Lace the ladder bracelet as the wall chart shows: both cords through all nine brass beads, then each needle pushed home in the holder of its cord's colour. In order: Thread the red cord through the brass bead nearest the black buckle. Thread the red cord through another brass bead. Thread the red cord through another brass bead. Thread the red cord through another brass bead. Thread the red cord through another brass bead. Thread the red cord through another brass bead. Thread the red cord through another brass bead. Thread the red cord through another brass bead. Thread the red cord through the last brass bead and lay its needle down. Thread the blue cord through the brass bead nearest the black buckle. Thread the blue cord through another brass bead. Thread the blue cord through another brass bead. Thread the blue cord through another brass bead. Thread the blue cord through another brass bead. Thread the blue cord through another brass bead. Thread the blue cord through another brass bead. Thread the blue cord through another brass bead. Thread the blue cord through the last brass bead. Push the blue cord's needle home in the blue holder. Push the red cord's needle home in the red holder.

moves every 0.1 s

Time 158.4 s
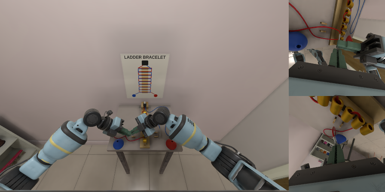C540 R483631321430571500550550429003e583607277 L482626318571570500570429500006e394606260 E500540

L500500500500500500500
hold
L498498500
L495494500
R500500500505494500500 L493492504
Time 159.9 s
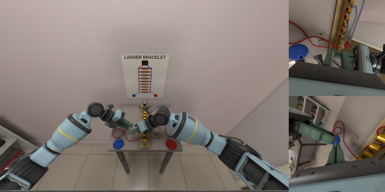C540 R484631321429570500553554565003e589600282 L482625329571571500571429499024e398604267 E500540

R500500500506494500500e502496503 L501502500
hold
hold
hold
L500499500500500500476
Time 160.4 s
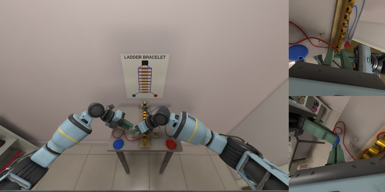C540 R484631321429570500550550571003e589599283 L482626329571571500571429499024e399605267 E500540

hold
L500500500
hold
hold
hold
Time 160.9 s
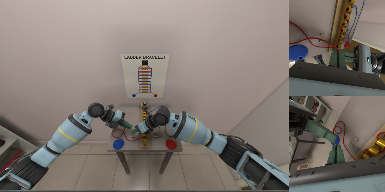C540 R484631321429570500550550571003e589599283 L482626329571571500571429499003e399605267 E500540

hold
hold
R500499500500500500523
hold
hold
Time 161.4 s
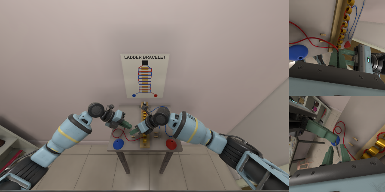C540 R484631321429570500550550571027e589598283 L482626329571571500571429499003e399605267 E500540

hold
hold
R501499500
R504497500 L500500500499499500500
R508495500500499498500 L500501499497497500500
R513493499501496496500 L499502497493494500500
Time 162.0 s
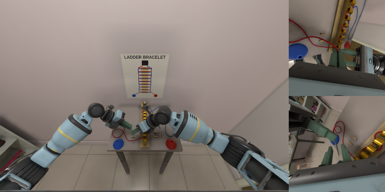C540 R486629321430572500550549572026e590598283 L482626328571571500571429504003e399605267 E500540

R518494497503492492500 L498504496488489500500
R522497494505488488500 L497506495484484500500
R524500493507484484500 L496508494481480500500
R526503493508480481500 L496509493478477500500
R526505493508479479500 L496511492476476500500
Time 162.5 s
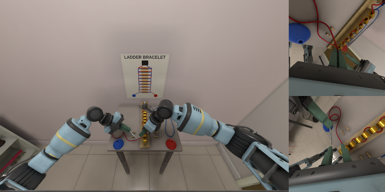C540 R499629318454588493537527589026e594589288 L480630325571571500561439551003e398607263 E500540

R525508493508480479500 L497512491476476500500
R523512494507481481500 L498512491476476500500e497504489
R520516495506483483500 L499512490476476500500
R518519496506485484500 L500513489476476500500
R515521496506486486500 L501515489477477500500
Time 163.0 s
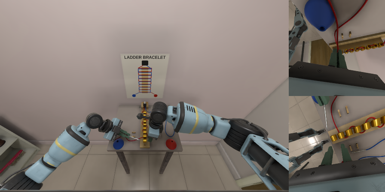C540 R510637315487599495511506599026e591582293 L479637320571571500527473592003e397610257 E500540

R511518498505489489500 L501513491479479500500
R509515498503492492500 L501511491481481500500
R506510499502495494500 L501508493486486500500
R503505499501497497500 L500506496491491500500
R501502500 L500503498495495500500
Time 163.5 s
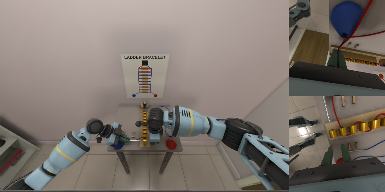C540 R514643315499600499500501600026e588582294 L480642316571570500501500600003e398613253 E500540

R500501500500500500500 L500501499
hold
hold
hold
Re499504498
Re498515493
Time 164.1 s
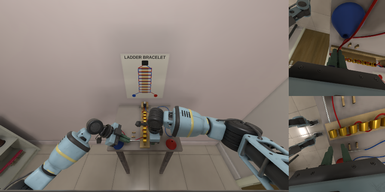C540 R514643315499600499500501600026e588583293 L480642316571570500500500600003e398614252 E500540

Re497523489
Re495525487
Re494524486
Re492523486
R501501500e493519488
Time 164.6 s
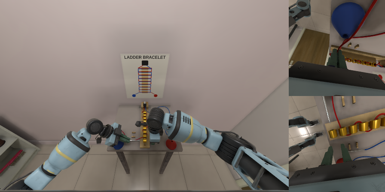C540 R513643314499600499500501600026e585596286 L480642316571570500500500600003e398614252 E500540

hold
hold
hold
R499500500 L502500500
R498500500 L504500500
R496500500 L508500501
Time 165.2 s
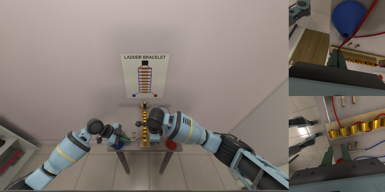C540 R513643315499600499500501600026e584598285 L481642316571570500500500600003e399614252 E500540

R494501500 L511501501
R494501499 L515501500
R494500499501500499500 L517500499
R496500500 L518500500
R498500500500500500500 L518500500
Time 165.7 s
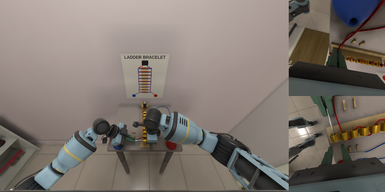C540 R510643314500600500500500600026e581598286 L489642316571570500501500600003e404616255 E500540

R499500500 L517500500
L516500500
L512500500
L508500500
L504500500
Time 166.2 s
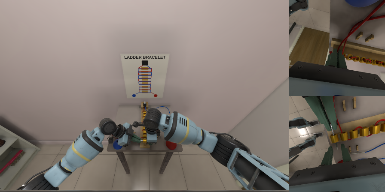C540 R510643314500600500500500600026e581598286 L496642316571571500501500600003e409617257 E500540

hold
hold
hold
R500500500500500500474
hold
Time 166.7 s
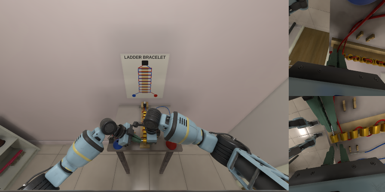C540 R510643314500600500500500600011e581598286 L496642316571570500501500600003e409617257 E500540

hold
hold
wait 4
L500500500500500500522
hold
hold
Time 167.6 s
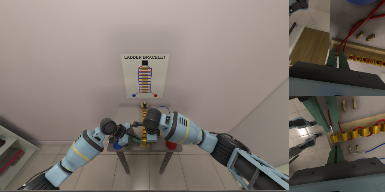C540 R510643314500600500500500600003e581598286 L496642316571570499501500600020e409617257 E500540

L500500500
hold
hold
R503500500 L499498500
R508500500 L498496500
R516500500 L495492500
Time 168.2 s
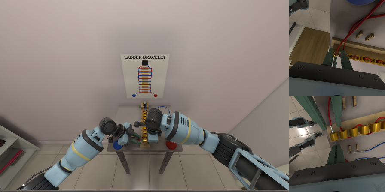C540 R513643314500600500500500600003e583598285 L496641316571570499501500600025e409617257 E500540

R526500500 L492487498501501500500
R536499497498500501500 L488483496502502500500
R546499494496500501500 L485481494504504500500
R553498490494499502500 L482482491505505500500
R557497486492498503500 L482484488506506500500
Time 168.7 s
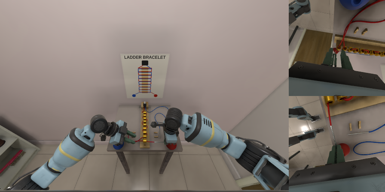C540 R536643311497600493499507600003e601596278 L488632313571571500507493600025e402614256 E500540

R559497483491498503500 L485487489506506500500
R560496483490498503500 L489491492504505500500
R560496482490498504500 L493495496502503500500
R560495482490498504500
R559495482490498503500
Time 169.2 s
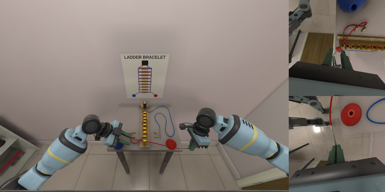C540 R568640301490596475494524597003e626587262 L483628310571570499513488598025e396612254 E500540

R560496482489498503500
R560496482490498504500
R561495482490498504500 L500500500
R560495483490498503500
R560495482490498503500
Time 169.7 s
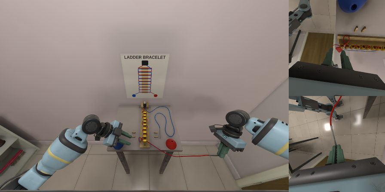C540 R601638292485589457488542590003e639574247 L483628310571570499513488598025e396612254 E500540

R558495483490498503500
R555495484492498503500
R548495486494498502500
R538496489496499501500
R526498492497499501500
